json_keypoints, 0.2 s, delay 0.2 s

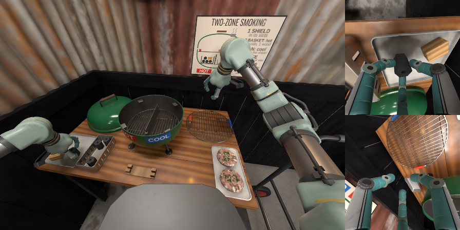R 661 -215 265, 42 0 -91, -37 91 -18, 40, tips 0 -28 146, 24 14 146, -24 14 147. L 444 519 42, 25 14 -96, -32 94 5, 34, tips 0 25 146, 22 -13 147, -22 -13 146. Base. Head 0 40. Camera 110 2 570, 76 0 -65, 0 -100 0
{"right": {"points": [611.1, -214.3, 373.9, 672.4, -242.1, 270.1, 650.1, -187.5, 259.6], "thumb": [0.0, -27.8, 146.4], "index": [24.2, 14.2, 146.4], "middle": [-24.2, 13.9, 146.6]}, "left": {"points": [413.2, 502.4, 156.9, 434.7, 545.2, 43.5, 452.4, 493.7, 40.6], "thumb": [0.0, 25.3, 146.2], "index": [21.9, -12.6, 146.7], "middle": [-21.7, -12.7, 146.5]}, "base": [0.0, 0.0, 0.000], "head": [0.001, 0.700]}

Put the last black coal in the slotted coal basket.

{"right": {"points": [611.2, -214.2, 373.9, 672.5, -242.0, 270.1, 650.2, -187.4, 259.6], "thumb": [0.0, -27.9, 146.4], "index": [23.8, 13.8, 146.3], "middle": [-23.9, 13.9, 146.6]}, "left": {"points": [413.1, 502.4, 156.9, 437.7, 536.3, 43.1, 449.2, 502.7, 41.1], "thumb": [0.0, 17.1, 143.7], "index": [10.3, -6.5, 142.1], "middle": [-10.3, -6.1, 142.0]}}
